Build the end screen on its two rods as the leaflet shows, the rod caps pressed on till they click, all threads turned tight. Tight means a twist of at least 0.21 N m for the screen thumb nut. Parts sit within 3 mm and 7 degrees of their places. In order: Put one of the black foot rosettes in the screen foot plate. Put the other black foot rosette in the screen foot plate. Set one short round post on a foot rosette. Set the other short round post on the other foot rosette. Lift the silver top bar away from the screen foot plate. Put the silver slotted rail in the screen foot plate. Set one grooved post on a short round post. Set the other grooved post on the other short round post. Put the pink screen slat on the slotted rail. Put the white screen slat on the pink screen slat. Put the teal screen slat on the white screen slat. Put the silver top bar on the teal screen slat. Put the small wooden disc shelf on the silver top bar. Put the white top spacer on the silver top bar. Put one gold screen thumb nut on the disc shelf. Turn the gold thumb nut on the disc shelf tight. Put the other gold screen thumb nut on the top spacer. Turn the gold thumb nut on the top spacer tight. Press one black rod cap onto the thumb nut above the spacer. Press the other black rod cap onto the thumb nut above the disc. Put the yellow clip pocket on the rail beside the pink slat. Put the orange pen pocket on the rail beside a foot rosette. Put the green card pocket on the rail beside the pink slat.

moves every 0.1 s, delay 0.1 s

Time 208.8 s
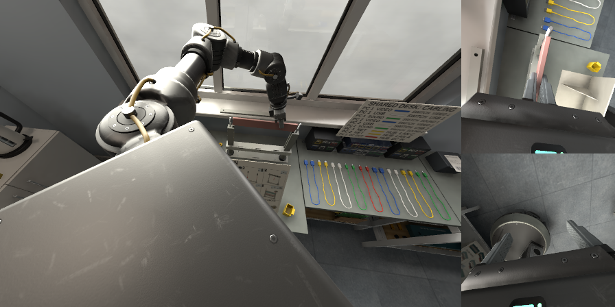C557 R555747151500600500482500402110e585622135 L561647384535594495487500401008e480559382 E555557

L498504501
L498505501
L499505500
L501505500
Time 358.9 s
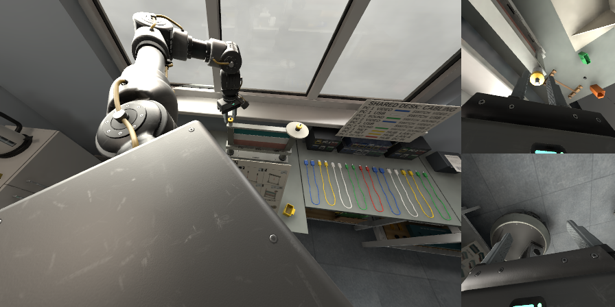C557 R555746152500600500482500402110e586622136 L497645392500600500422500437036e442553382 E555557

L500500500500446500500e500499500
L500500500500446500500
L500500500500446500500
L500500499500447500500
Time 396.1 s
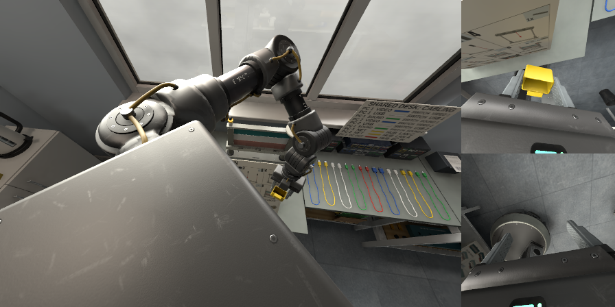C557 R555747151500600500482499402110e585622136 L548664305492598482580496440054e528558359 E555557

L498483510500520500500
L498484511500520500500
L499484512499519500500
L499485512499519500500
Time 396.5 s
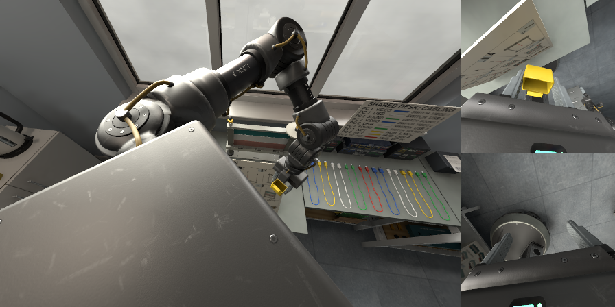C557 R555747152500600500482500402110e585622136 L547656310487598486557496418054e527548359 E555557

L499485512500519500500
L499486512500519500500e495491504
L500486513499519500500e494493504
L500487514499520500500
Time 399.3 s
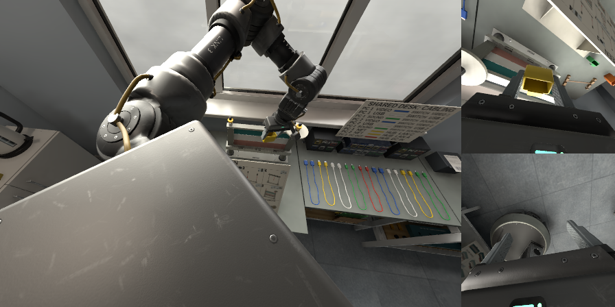C557 R555747152500600500482500402110e585622136 L540642364488598517402490485054e505538373 E555557

L493514518500518500500e484517510
L495514514501515500500
L497514508501511500500
L498518504500507500500
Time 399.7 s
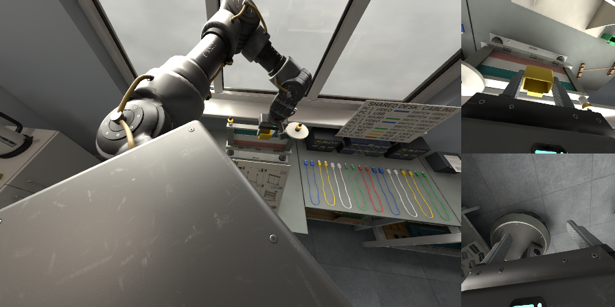C557 R555747151500600499482499402110e585622136 L538648370491598520401490507054e500543376 E555557

L500525501e500522502
L500531502e500530502
L500534503
L500536504
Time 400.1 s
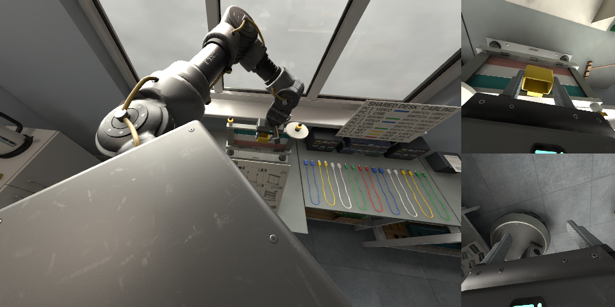C557 R555747152500600500482500402110e585622136 L538658372492598520401489513054e500552377 E555557

L501538502
L501537501
L500535500
L500533500
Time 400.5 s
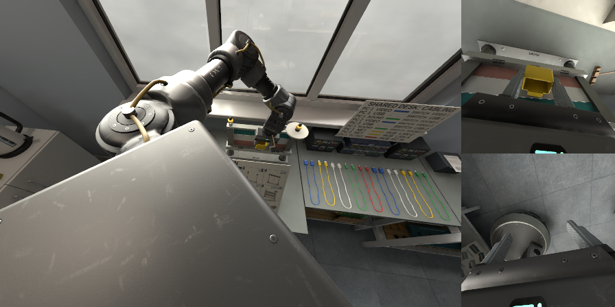C557 R555747152500600500482500402110e585622136 L538675373492598520401489513054e503566374 E555557

L499532501
L500525501
L500512500
hold
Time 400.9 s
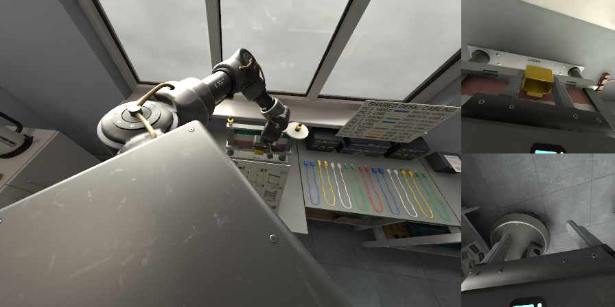C557 R555747151500600500482499402110e585622136 L538687373492598520401489513054e505573372 E555557

hold
hold
L501507502
L501514504
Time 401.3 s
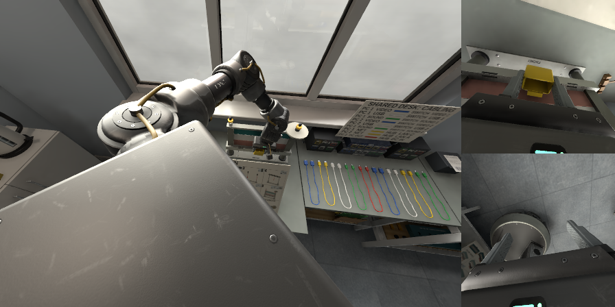C557 R555747152500600500482500402110e585622136 L538687373492598520401490513054e505573372 E555557

L500514503
L500509501
L500505500
hold
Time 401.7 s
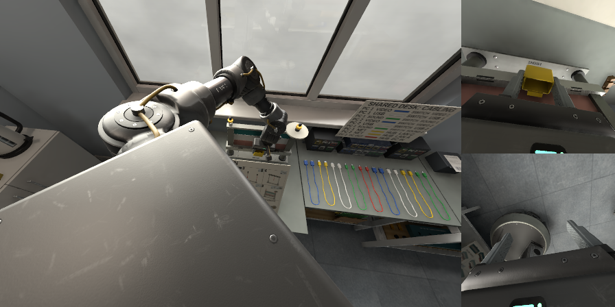C557 R555747151500600500482499402110e585622136 L538692374492598520401490513054e505577371 E555557

hold
hold
L499501502
L498503504
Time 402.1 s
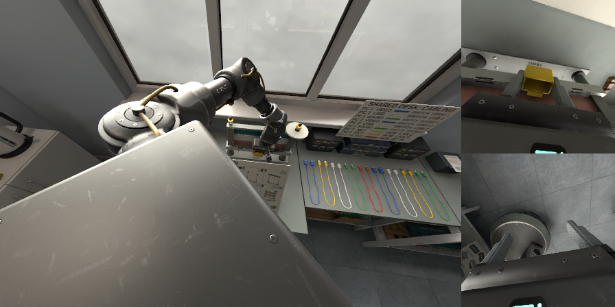C557 R555747152500600500482500402110e585622136 L538693374492598520401490513054e505577371 E555557

L497504504
L499504502
L501503501
L502503501
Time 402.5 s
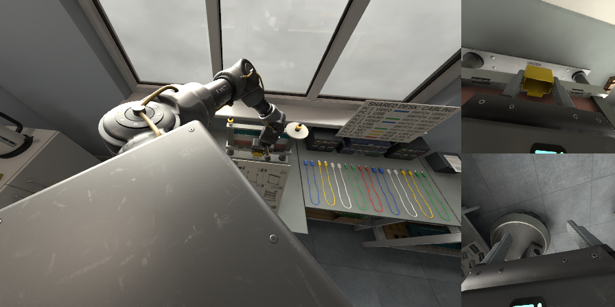C557 R555747152500600500482500402110e585622136 L537695375492598520401490513054e505578371 E555557

L502503501
L501504501
hold
hold
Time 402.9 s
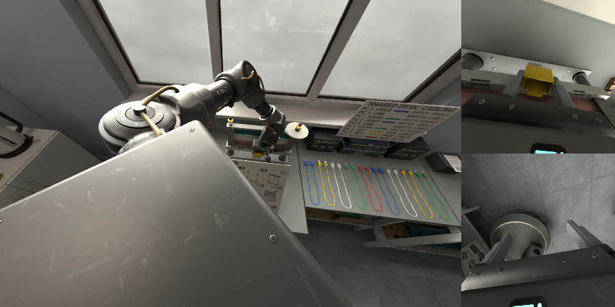C557 R555747152500600500482500402110e585622136 L538696375492598520401489513054e506579370 E555557

hold
L501502501500500498500
L500503501500501496500
L500504501500501494500
L500504500499500493500
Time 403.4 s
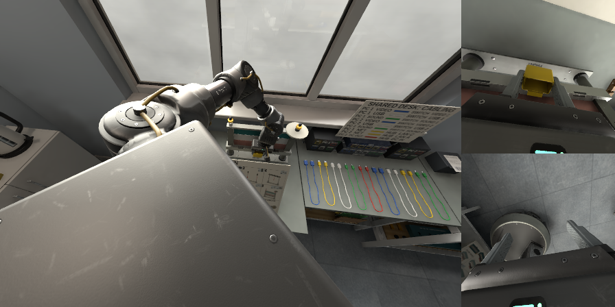C557 R555747152500600500482500402110e585622136 L538697375496598520401493514054e503580372 E555557

L500504500499500495500e492499504
L500504500500501497500e499499501
L500503500
L500501500500500499500
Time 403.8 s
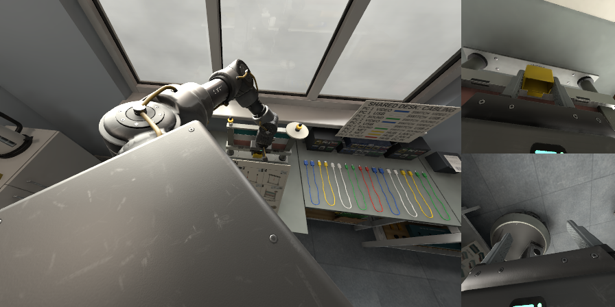C557 R555747151500600500482500402110e585622136 L538698375502598519401499514054e501579372 E555557

hold
hold
L499500500500500500511
hold
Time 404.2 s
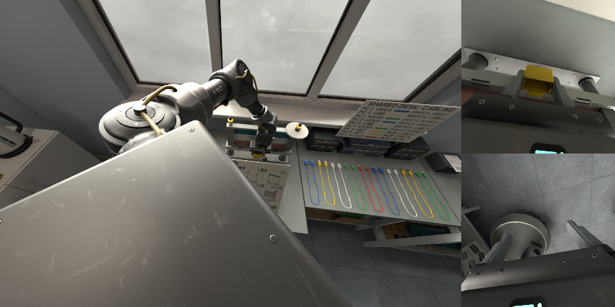C557 R555747151500600500482500402110e585622136 L538698375503598519401500514054e500580373 E555557

hold
hold
L500498500
L500493500
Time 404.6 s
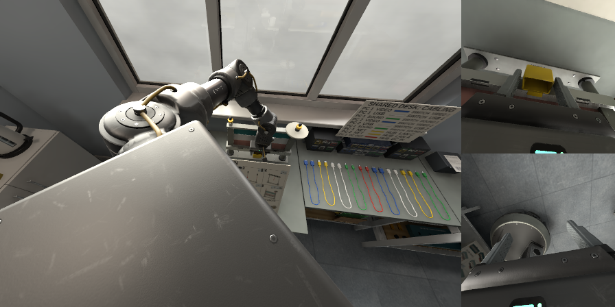C557 R555747152500600500482500402110e585622136 L537698375503598519401500514065e500580373 E555557

L500489499
L500487499
L500485498
L500483498
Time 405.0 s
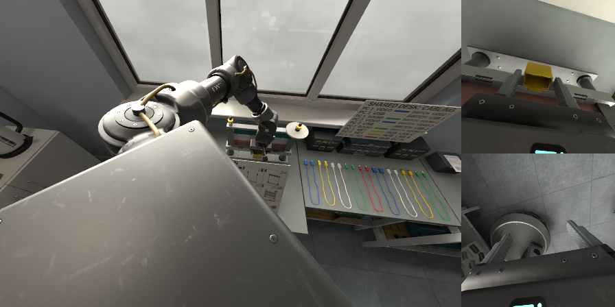C557 R555747152500600500482500402110e585622136 L538694375503598519401500514065e499577374 E555557

L500479498
L499473497
L499469497
L499468497
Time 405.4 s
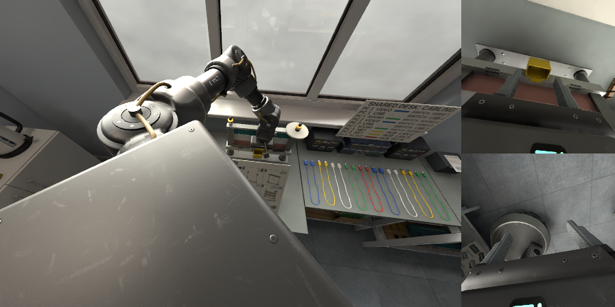C557 R555747151500600500482499402110e585622136 L537684374503598519401500514065e497568377 E555557

L499469497
L499470498
L489477499500498501500
L474487499500495501500
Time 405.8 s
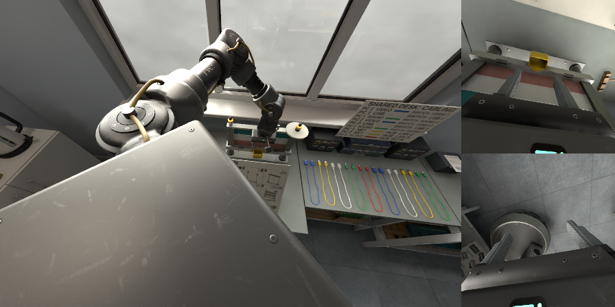C557 R555747152500600500482500402110e585622136 L537672373503598519401501514065e495561378 E555557

L460498499501492500500e466504509
L449504500501489500500e458509509
L444507501501488500500e451512508
L443508502502488500500e449514505
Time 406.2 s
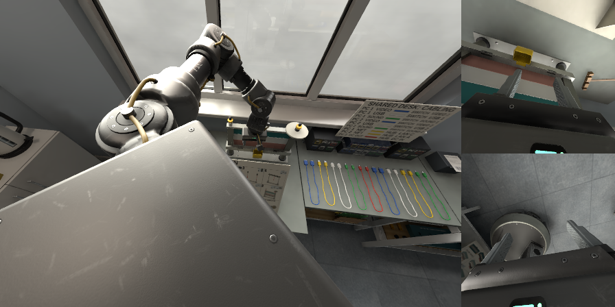C557 R555747152500600500482500402110e585622136 L522669373501598521400500503065e482561382 E555557

L444509503502487500500
L444510505502486500500
L445509507501486501500e450508496
L444509509501486501500e448507493
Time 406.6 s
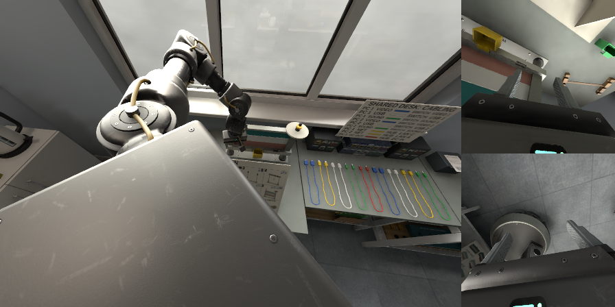C557 R555747152500600500482500402110e585622136 L498673374497597523401501484065e460565383 E555557

L445509511502486501500
L445510512502485500500
L445509512502485500500
L445509512502485501500
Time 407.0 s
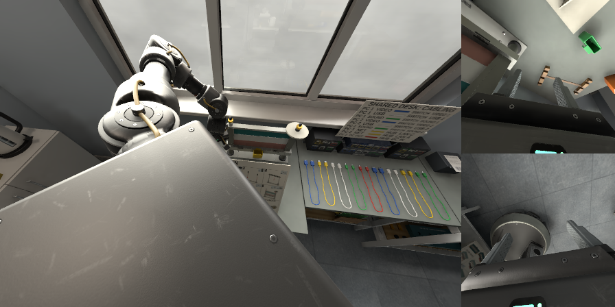C557 R555747151500600500482499402110e585622136 L472677379490597524408500461065e435566379 E555557

L446509510502485501500
L445509507501485501500
L444509503501486501500
L443510498501486501500
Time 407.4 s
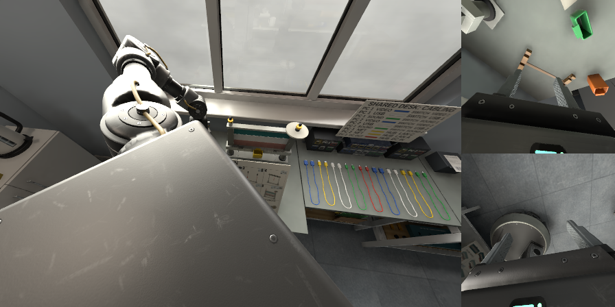C557 R555747151500600500482500402110e585622136 L452681383484596523417500444065e424564375 E555557

L445509492502485501500
L446509487502485501500
L447509483501486501500
L447510480501487502500
